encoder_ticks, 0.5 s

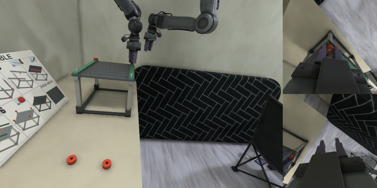R joints -17 4 3 114 9 -86 -10, 374 -313 303, 20 -10 -98, -1 -100 10, 36. L joints 59 -10 -112 67 -63 -22 69, 322 -99 231, 0 0 -100, -99 16 0, 27. Torso joints 758. Base. Camera -288 524 381, 57 -71 -40, -74 -66 12
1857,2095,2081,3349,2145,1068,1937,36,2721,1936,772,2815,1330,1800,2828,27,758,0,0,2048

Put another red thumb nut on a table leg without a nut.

1857,2095,2081,3348,2145,1069,1936,36,2769,1907,689,2824,1374,1870,2143,19,759,0,0,2048
